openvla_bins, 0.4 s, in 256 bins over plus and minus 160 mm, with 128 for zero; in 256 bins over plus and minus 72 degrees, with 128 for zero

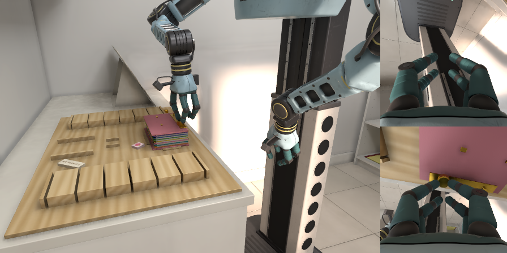R -14 -32 826, 8 92 38, -49 -30 82, 14, tips 18 -15 130, 19 15 130, -19 10 129, -19 -9 128. L 282 92 841, 13 67 73, -63 -51 58, 19, tips 19 18 131, 19 -18 131, -19 -18 131, -19 18 131. Base. Camera 1140, -2 -94 -34

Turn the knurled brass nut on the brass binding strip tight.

126 132 117 130 212 158 0 128 128 128 128 128 128 128 128 128 128 128 128 128 128 128 128 128 128 45 128 128 128 128 128 128 128 128 128 128 128 128 128 128 128
